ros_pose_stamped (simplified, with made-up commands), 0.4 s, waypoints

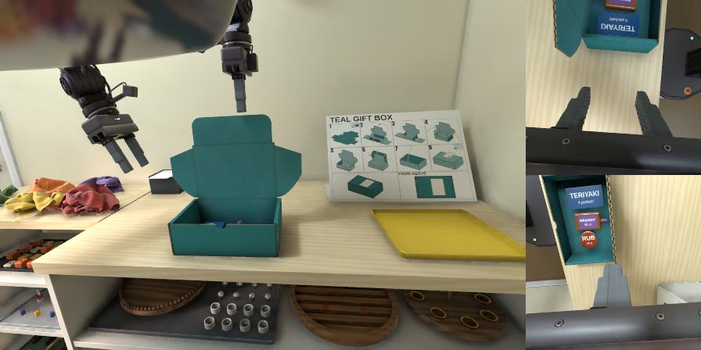R 541 -24 309, 0 -1 -100, 100 2 0, 0. L 473 231 191, 0 -42 -91, -100 -1 0, 53. Base. Camera -59 -157 304, 95 14 -26, 13 -99 -5
right_pose: {position: {x: 0.5413, y: -0.0239, z: 0.3089}, orientation: {x: 0.702, y: 0.713, z: -0.001, w: 0.003}}
right_gripper: {position: 0.0000}
left_pose: {position: {x: 0.4730, y: 0.2307, z: 0.1910}, orientation: {x: 0.693, y: -0.688, z: 0.152, w: 0.152}}
left_gripper: {position: 0.0530}
base: {forward: 0.0000, left: 0.0000, turn_left: 0.000}

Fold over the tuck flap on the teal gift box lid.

right_pose: {position: {x: 0.5329, y: -0.0241, z: 0.2969}, orientation: {x: 0.702, y: 0.712, z: 0.000, w: 0.004}}
left_pose: {position: {x: 0.4729, y: 0.2309, z: 0.1909}, orientation: {x: 0.694, y: -0.688, z: 0.152, w: 0.152}}
